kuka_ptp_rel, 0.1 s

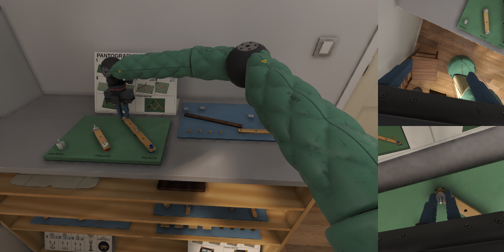R joints 101 2 -105 68 -74 81 75, 867 209 50, 0 0 -100, -20 -98 0, 18. L joints 169 67 -134 101 122 -116 30, 548 542 485, 0 0 -100, 0 -100 0, 110. Torso joints 538. Base. Head -6 34. Camera 150 -3 466, 82 -10 -57, -11 -99 1

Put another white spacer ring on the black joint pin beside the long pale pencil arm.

R: GRIP(0.0)
